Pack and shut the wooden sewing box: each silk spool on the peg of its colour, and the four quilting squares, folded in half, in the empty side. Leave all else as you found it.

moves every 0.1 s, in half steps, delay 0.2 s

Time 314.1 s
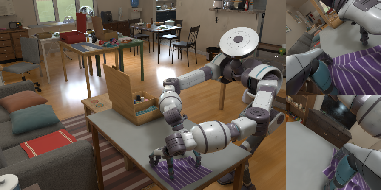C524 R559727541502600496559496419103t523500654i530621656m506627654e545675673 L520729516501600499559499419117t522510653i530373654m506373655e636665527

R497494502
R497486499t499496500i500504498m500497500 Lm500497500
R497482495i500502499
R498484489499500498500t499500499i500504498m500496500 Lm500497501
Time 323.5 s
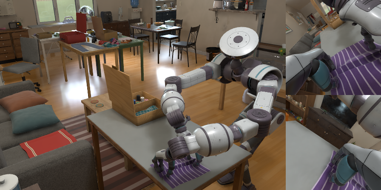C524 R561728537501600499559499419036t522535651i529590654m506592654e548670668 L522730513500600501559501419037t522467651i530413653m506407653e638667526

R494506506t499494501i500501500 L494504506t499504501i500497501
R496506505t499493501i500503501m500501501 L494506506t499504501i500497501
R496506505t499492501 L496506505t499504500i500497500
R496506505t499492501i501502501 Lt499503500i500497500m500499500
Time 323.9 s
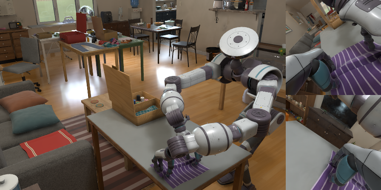C524 R560728538500600499559499419036t522532652i529589654m506590654e547670669 L521729514500600501559501419040t522472653i530412654m506410654e637667527

Rt500494501 L497506502
Rt500496501 Lt499502500
Li500498500
Rt501497500
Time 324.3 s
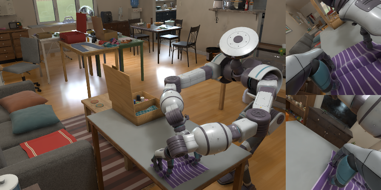C524 R560728539501600499559499419045t521525653i530591655m506591655e547670670 L521729515500600500559501419044t522475653i530410654m506410654e637667527

Rt501497500 Lt499500500
Lt500498500i500501500
Rt501495500i500503500m500503500 Li500501500
Lt500499500i500499500m500499500
Lt500501500i500498500m500498500
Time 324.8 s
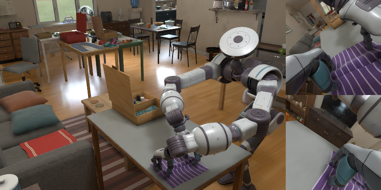C524 R560728539500600499559499419047t521524653i530591655m506591655e547670669 L521729515500600501559501419046t522476653i530409654m506409654e637667527

Ri500503500 Lt500502500m500497500
Rt500495500i500506500m500504500 Lt499504500i500496500m500496500
Rt500494500 Lt499505500i500495500m500496500
Ri500506500m500504500 Lt499505500i500495500m500496500
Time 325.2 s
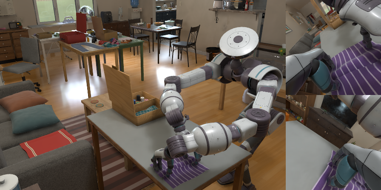C524 R560728539500600499559499419051t522521653i530593655m506593655e547670670 L521729515500600500559501419048t522476653i530408654m506408654e637667527

Rm500503500 Lt499505501i500496501m500497501
Rt500495500i499507500m500505500 Lt499507501i500495501m500495501
Rt500495500m500505500 L501506497t500508501i500495501m500495501
Rm500505500 Lt500507500i500495500m500495500
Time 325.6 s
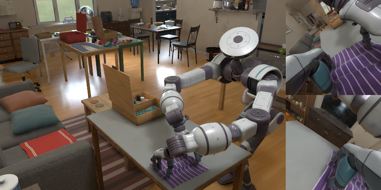C524 R560728539500600500559499419059t522518653i530598654m506597654e547670670 L521729515500600501559501419056t521479653i530403655m506404654e637667527

Lm500496500
Rt500494500i500505500m500506500 Lt500507500i500495500m500495500
Rm500501500 Lt500507499m500495500
Rt500492500i500508500m500502500 Lt500509499i500494499m500493500
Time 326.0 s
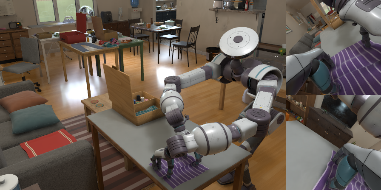C524 R560728539500600500559499419066t521515653i529601654m506602654e547670669 L521729515499600501559501419065t521484653i530399655m506400654e637667527

Ri501506500 Lt500508499i500494499m500493500
Rt500492500i501508500m500503500 Lt500502500i500493499m500492500
Rt500494500i501507500m500504500 Li500497500m500491501
Rt500494500i500507500m500506500 Lt500500501m500490501
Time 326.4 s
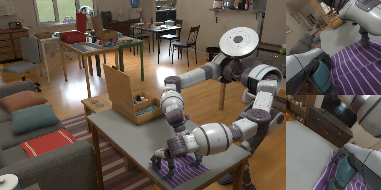C524 R560728539500600500559499419076t521509653i529606654m506604654e547670669 L521730515499600501559501419077t521492653i530394654m506396654e637667527

Rt500493500i500505500m500506501 Lt500501501m500490501
Rm500506501
Rt500502500m500506501
Rt500502500i500503499m500509500 Lt500504500i500497500m500492500
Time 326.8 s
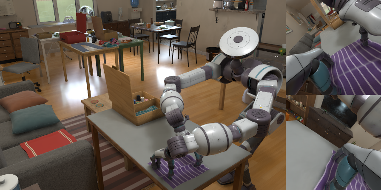C524 R560728539500600499559499419089t521502653i530614655m506608654e547670670 L521729515499600501559501419084t521493653i530391654m506388654e637667527

Ri500499500m500509500 Lt501505500
Rt500498500i500500501m500511500 Lt501507500i500496501m500492500
Rm500509500 Lt500507499i500496500m500493500
Rt500498500
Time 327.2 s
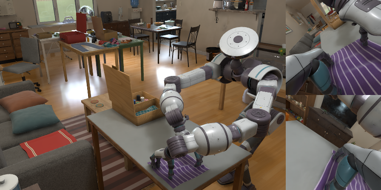C524 R560728539500600499559499419092t521502653i530616654m506614654e547670670 L521729515499600501559501419089t521495654i530388654m506384654e637667527

Ri500501499m499505500 Lt500501500
Rt500501500i500503499 Lt500498500m500499500
Rt500506501i499500500m500498500
Rt500510501i500496501m500495500 Lm500500501
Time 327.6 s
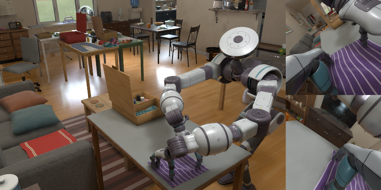C524 R560728539501600499559499419097t521500653i530615655m506621654e547670670 L521730515499600501559501419098t521502653i530385654m506382654e637667527

Rt501511501 Lm499500501
Ri500496500 Lm499500501
Rm500498500
Rt500504500i500499500 Lm500500501
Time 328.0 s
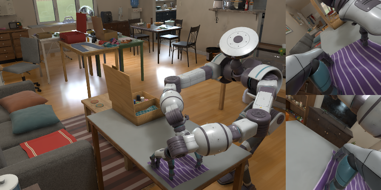C524 R560728539500600500559500419091t521504654i530613655m506618654e547670670 L521729515499600501559501419096t522500653i530384654m506383654e637667527

Rt500503500
Rt500501500i500501500 Lm500501500
hold
Rt500500499 L500504500
R501502497 L500500500t500499500i500501500m500501500
R499496498t500498500i500502500 L499496498
R500492500t500497500m500498500 L499490498t500498500i500502500m500502500e496486500
R502488499t500496500 L500486500t500496500i500503500m500501500
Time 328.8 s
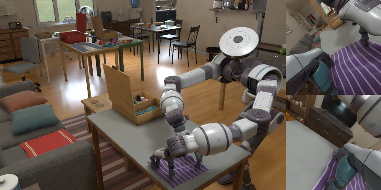C524 R560728539500600500559500419087t521507653i530612655m506616654e547670669 L521729515499600501559501419094t522499653i530385654m506384654e637667527

R502488499500502500500t501500500m500498500 L501484502t500497500i500503500m500502500
R501492497t500501500i500498499m500496500 Lm500501500
R501496497500504500500t500503500m500495500 Lt500495501i500504501m500503500
R502498496500506500500t500503500i500497499m500495500 Lt499498500i500503500m500502500
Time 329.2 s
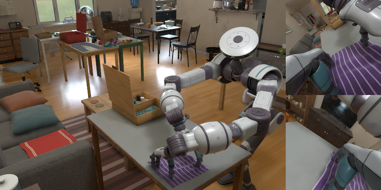C524 R560726539500600500559499419090t521504653i530614655m506614654e547669669 L521727515500600501559501419089t522496653i530388654m506386654e637665527

Rt500505500i500495500m500495500 Lt499495500i500505500m500505500
R501498497500504500500t500503500i500497500m500499500 Li500504500m500505500
R501500497500506500500t500508500i500494500m500498500 Lt500496500i500505500m500505500
R502500496500506500500t500502500i500497500m500497500 Lt500496500i500504500m500505500
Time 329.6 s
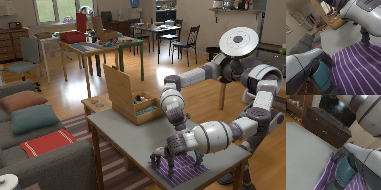C524 R560725538500600500556500417082t522507653i530610654m506608654e547668670 L521727515500600501559501419082t521493653i530392655m506389654e637665527

R501500497500504500500t500504500i500494500m500495500 Lt500496500i500505500m500505500
R501498495500504500500t500504500i500495500m500495500 Lt500496500i500504500m500505500
R501500495500506500500i500494500m500495500e499490503 Lt500496500i500505500m500505500
Rt500504500i500495500m500495500 Lt500496500i500504500m500505500
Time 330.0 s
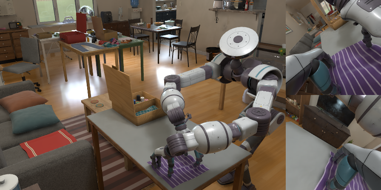C524 R561725537500600500553500415071t522512653i530603654m506604654e547668670 L521727515500600501559501419070t521488653i530398655m506396654e637665527

R502500499500504500500t500504500i500495500m500495500 Lt500496500i500505500m500505500
R502502499500504500500m500495500 Lt500496500i500503500m500505500
R501504497500504500500t499500500i501500500m500500501 L500502500t500496500m500503500
R501506497t500505500i500496500m500499500 L500504500t500496500i500503500
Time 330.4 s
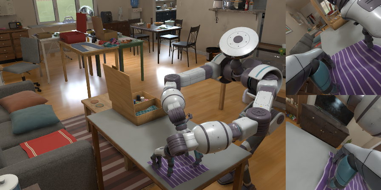C524 R561725537500600500550500413060t522518653i529597654m506598654e546666670 L521727515500600501559501419060t521483653i530404655m506402655e637665527

R502508499t500501500i500499500m500499500 L500508500t501491499i500507499m500503499
R500510500t500502500 L499510498t501500500i500501500m500501500
R500512500 L500510500t500502500i500497500m500499500
R500510500 L500510500m500499500
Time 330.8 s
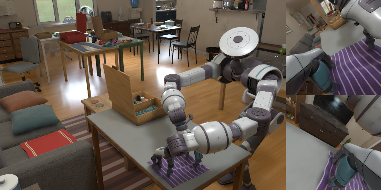C524 R561726536500600500549500413055t522520653i530594654m506596655e547667670 L521728515500600501559501419049t522476653i530409654m506406654e637666527

R500508500 L500508500i500498500m500499500
R500506500 L500506500
L500506500
hold
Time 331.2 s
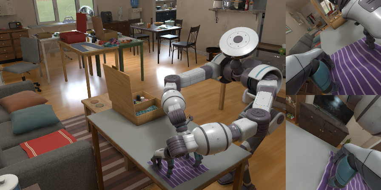C524 R561728536500600500549500413055t521520653i530595654m506596654e547668669 L521729515500600501559501419055t522480653i530405654m506405654e637666527

hold
R500504500 L500504500
R500502500 L500502500
R500498500 L500496500
R500492500t500501500i500499500m500499500 L500492500t500499500i500501500m500501500
R500488500t500504500i500498500 L500488500t500496500i500502500
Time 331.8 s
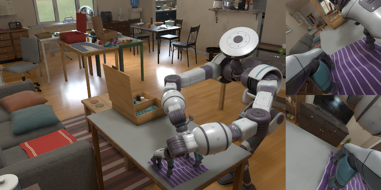C524 R561728536500600500549500413055t521520653i530595654m506596654e547668669 L521729515500600501559501419055t521480653i530405654m506405654e637666527

R500486500t501508499i500495500m500497500 L500488500t500492500i500504500m500502500
Rt501511498i500493499m500496499 Lt500499500i500501500m500501500
Rt500498500i500501500m500500501 Lt500502500i500499500
Rt499497501i500501501m500499501 Lt500501500i500501500m500501500
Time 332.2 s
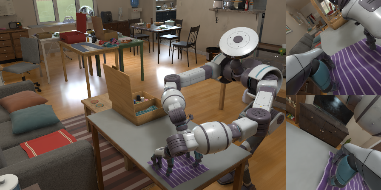C524 R561725536500600500549500413044t522527652i530590654m506593654e546667669 L521727515500600501559501419047t522475653i530408654m506406654e637666527

Ri500502501m500499500 L498500501t500498500m500500501
Lt500493499i500505500m500502500
Lt499500500i500499500m500500501
Rt500502500i500498500m500498500 Lt500496500i500503500m500502500
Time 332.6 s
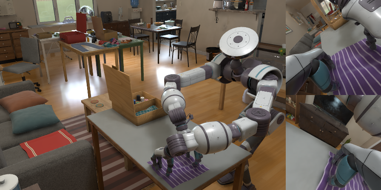C524 R561725536500600500549500413047t521524653i530592655m506592655e546667669 L521727515500600501559501419048t522476653i530408654m506406655e637666527

Rt500503500m500499500 L500500500t500501501i500501500
Rt501508499i500495499m500498500 Li500501500
Rt500501500i500499500m500501500 Lt500494499i500504499m500504499
Rt500504500i500497500m500498500 L498500501t500498500i500501500m500502500
Rt499499500i500500501m500499500 Lt500498500i500503500m500505500
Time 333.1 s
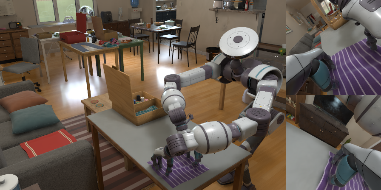C524 R561725536500600500549500413042t522527653i530589655m506590654e547667669 L521727515500600501559501419044t521473653i530411654m506408655e637666527

Rm500499500 L499500503t500496499m500501499
Rt500506499i500495499m500498500 Lt500499500i500500501m500501500
Rt500501500i500498499m500499500 Lt500499500i500500501m500501500
Ri500498499m500500501 Lt500495499i500503499m500503500
